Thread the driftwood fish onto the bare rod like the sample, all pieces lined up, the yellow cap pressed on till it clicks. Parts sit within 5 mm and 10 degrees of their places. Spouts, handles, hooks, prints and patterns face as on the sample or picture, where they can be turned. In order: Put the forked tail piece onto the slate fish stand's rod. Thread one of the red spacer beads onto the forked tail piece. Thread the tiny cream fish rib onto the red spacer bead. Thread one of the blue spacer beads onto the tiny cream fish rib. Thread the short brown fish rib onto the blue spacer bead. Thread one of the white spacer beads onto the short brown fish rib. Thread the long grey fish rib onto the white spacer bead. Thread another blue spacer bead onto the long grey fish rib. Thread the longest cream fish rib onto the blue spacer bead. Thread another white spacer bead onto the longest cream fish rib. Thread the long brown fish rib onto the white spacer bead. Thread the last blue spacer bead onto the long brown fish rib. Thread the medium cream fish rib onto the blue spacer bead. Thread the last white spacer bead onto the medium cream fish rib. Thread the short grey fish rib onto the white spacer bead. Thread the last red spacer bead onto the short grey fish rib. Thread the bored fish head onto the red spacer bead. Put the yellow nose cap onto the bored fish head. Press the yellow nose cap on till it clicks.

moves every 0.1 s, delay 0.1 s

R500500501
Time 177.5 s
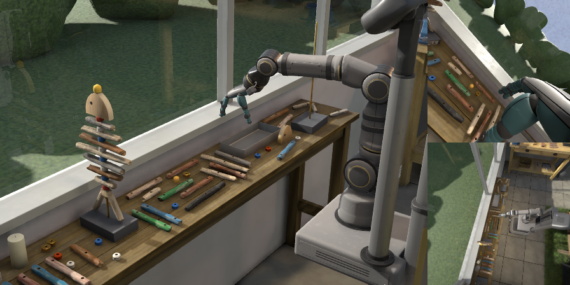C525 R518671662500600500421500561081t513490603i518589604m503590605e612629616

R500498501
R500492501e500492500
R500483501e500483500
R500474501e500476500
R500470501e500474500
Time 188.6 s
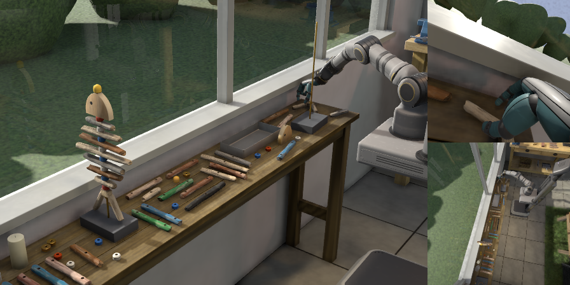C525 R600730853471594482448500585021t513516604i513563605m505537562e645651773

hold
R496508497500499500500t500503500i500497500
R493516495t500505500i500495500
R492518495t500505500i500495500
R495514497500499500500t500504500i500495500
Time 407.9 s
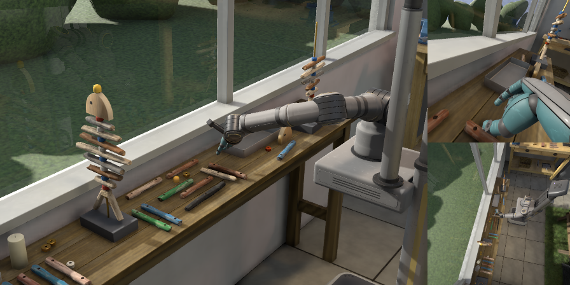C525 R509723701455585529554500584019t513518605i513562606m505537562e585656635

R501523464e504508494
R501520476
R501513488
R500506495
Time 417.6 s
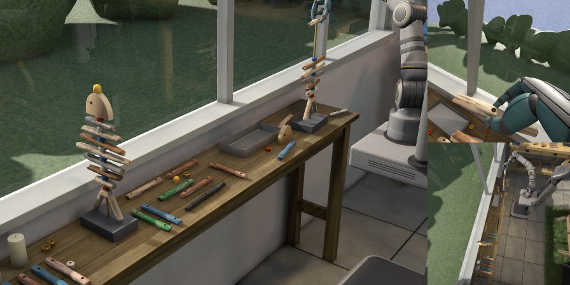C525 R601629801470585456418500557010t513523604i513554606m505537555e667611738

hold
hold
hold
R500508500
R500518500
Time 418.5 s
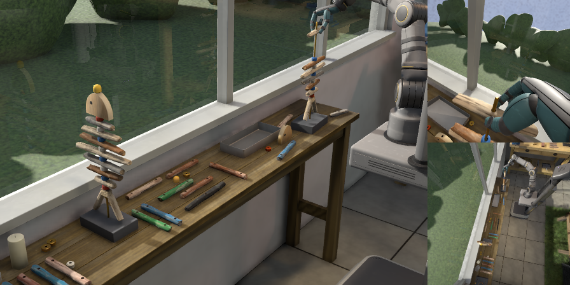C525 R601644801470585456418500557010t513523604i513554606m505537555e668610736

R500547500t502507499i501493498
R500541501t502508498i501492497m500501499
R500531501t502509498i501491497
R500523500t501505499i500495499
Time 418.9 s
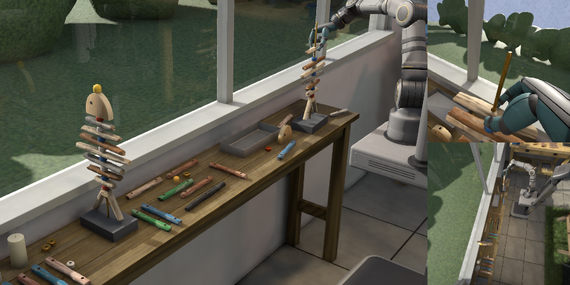C525 R601658801470585456418500557010t514523605i513554605m505537555e669610737

R500513500t500505499i500495499
Rm500500501
hold
hold
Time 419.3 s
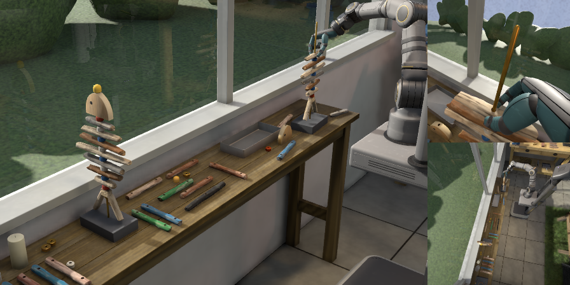C525 R601662801470585456418500557010t514523605i513554605m505538555e669611738

R500500500t500504499i501496499
R500501500t500501500i500498500
R500502500t500499500i500501500
Rt500499500i500501500
Rt500498500i500502500
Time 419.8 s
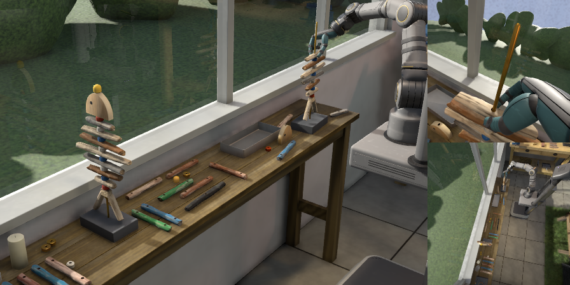C525 R601663801470585456418500557012t514522605i513556606m505538555e669611737

R500498502t500497500i500503500
R504491507t500495500i500506500m500500501
R509481514t500493500i500508500m500499503
R514467522t499494500m500499504
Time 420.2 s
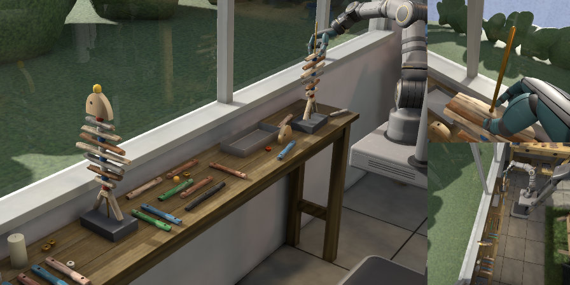C525 R602660803470585456418500557020t514517605i513562606m505537556e669611739

R516456525m500500505
R512446521m500500504
R505441512
R494440498
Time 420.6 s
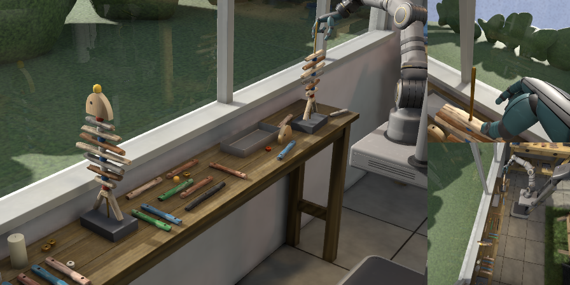C525 R607645810470585457418500557025t513514605i513565606m505537561e669614743

R485442486m500500501
R477447475
R473452467
R469457462
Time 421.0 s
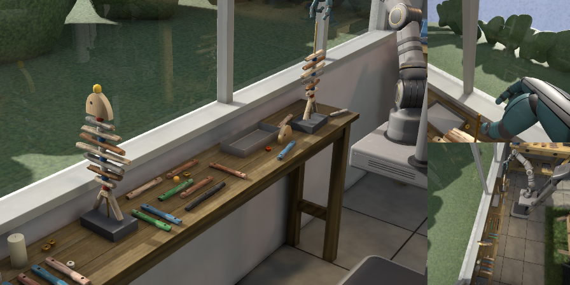C525 R601625804470585457418500557025t513514605i513565606m505537562e665615744

R467461459
R465466456
R465472454
R466481450
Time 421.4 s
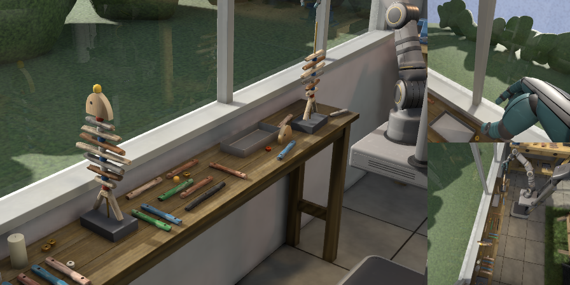C525 R589612789470585457418500557025t513513605i513565606m505537562e661612738

R467491447
R469503445i500499500
R471513445
R475524447
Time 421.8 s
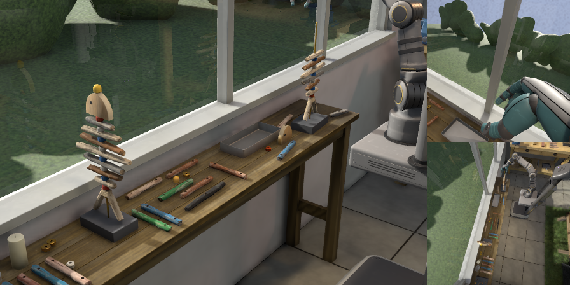C525 R578609770470585457418500557025t513513605i513565606m505537562e660607727

R479532449
R483539452
R486543455
R488546458e505501461
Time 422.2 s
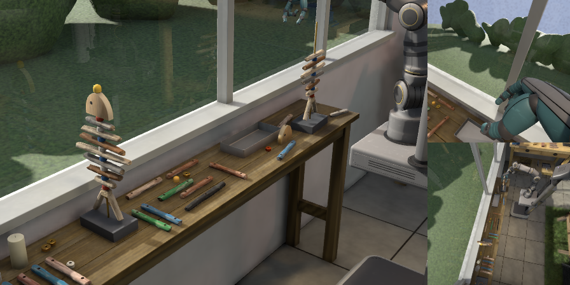C525 R569623750470585457418500557025t513513605i513564606m505537562e663604707

R490549460
R491551462
R493552464
R495549468
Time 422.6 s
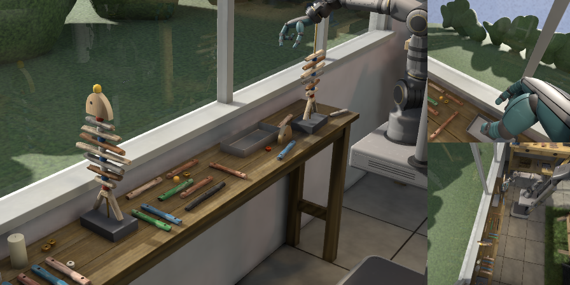C525 R566638737470585456418500557025t513513605i513564606m505537562e664604698

R496545471
R497537478
R498528484
R499516492
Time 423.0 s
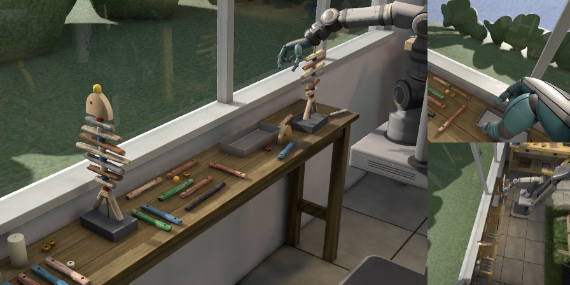C525 R564654727470585456418500557025t513513605i513564606m505537562e666605693

hold
R500501500
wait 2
B500502500
B501507500
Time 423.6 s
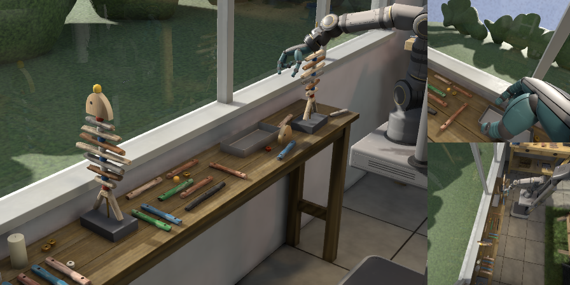C525 R564657725470585456418500557025t513513605i513564606m505537562e667605692

B502515500
B504524500
B505532500
B506539500
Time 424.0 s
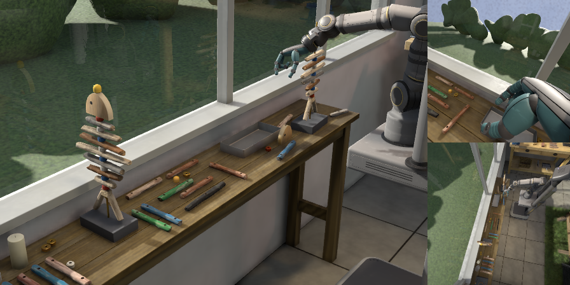C525 R560656722470585456418500557025t513513605i513564606m505537562e662605688

B507545499
B509551499
B509557500
B510562500
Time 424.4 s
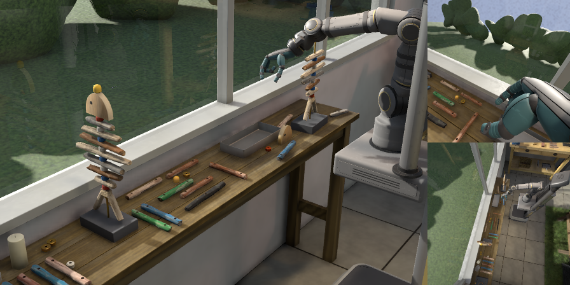C525 R546656710470585456418500557025t513513605i513564606m505537562e648605676

B510566499
B511568499
B511570499
B512572500
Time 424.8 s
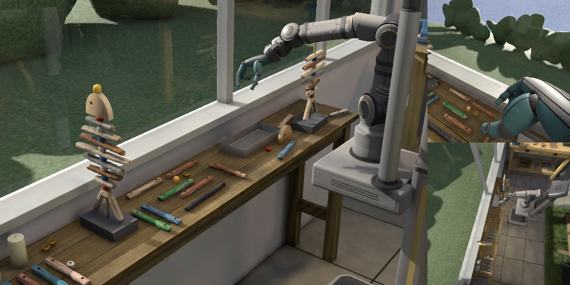C525 R525657691470585457418500557025t513513605i513564606m505537562e627605658

B511572500
B511571499
B511569499
B511567499
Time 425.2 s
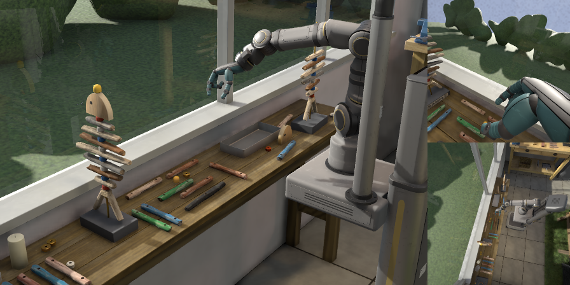C525 R501657671470585457418500558025t513513605i513564606m505537562e604605637

B510563500
B509559500
B509553500
B508547499
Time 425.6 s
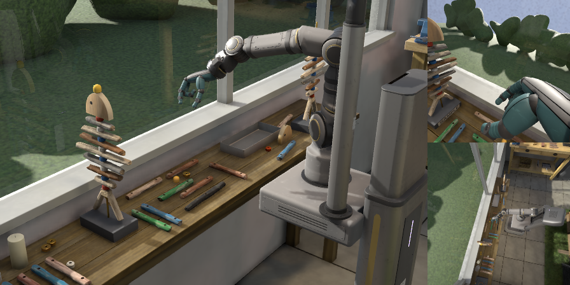C525 R480657653470585457418500558025t513513605i513564606m505537562e583605619

B506541499
B505534500
B504526500
B503518500
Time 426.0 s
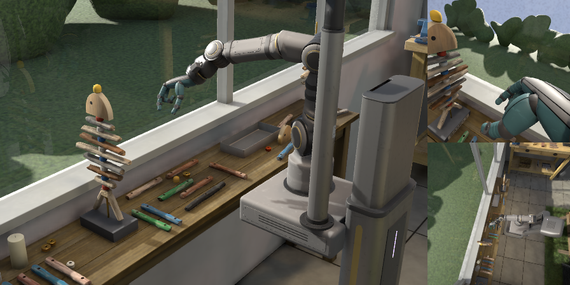C525 R466657641470585457418500558025t513513605i513564606m505537562e569605608

B502510500
hold
hold
hold
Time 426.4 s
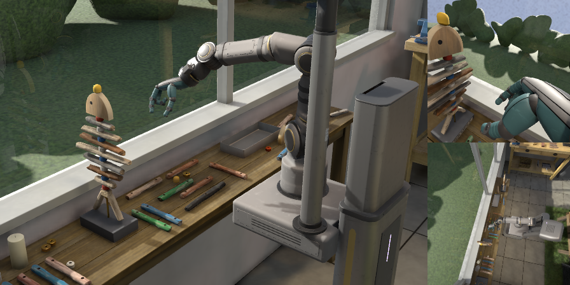C525 R463657639469585457418500558025t513513605i513564606m505537562e565605604

hold
hold
hold
hold
Re504499506
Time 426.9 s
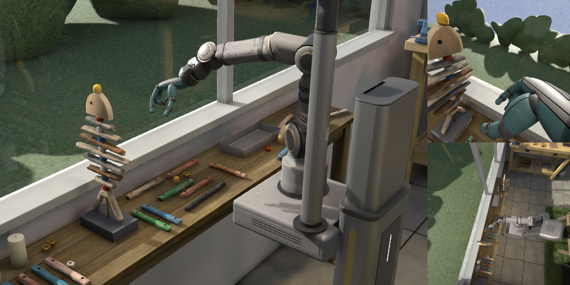C525 R463657638469585457418500558025t513513605i513564606m505537562e565605604

Re507497512
Re509497516
Re508497517
Re508498516
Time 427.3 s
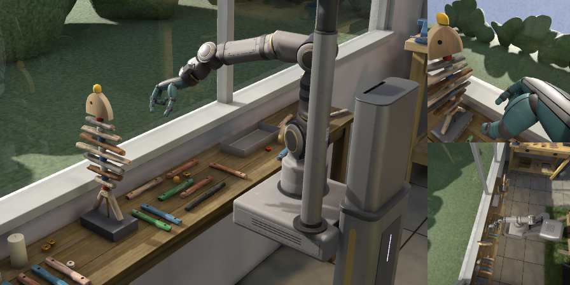C525 R463657638469585457418500558025t513513605i513564606m505537562e568604609

Re507498515
Re506499513
Re506499513
Re505499512
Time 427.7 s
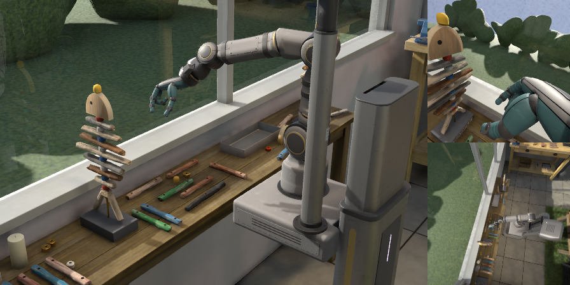C525 R463657639469585457418500558025t513513605i513564606m505537562e570604613

Re505499512
Re505500512
R500504498
R499513493
